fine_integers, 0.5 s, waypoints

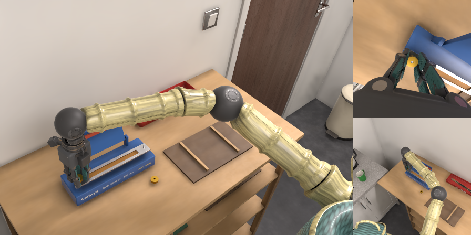R 831 185 105, 0 0 -100, -7 -100 0, 22. Base. Camera 249 664 1054, 35 -64 -68, -83 -55 9
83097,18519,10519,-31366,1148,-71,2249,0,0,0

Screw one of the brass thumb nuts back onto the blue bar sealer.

83051,18608,10375,-26373,16965,-83,1603,17,3,4
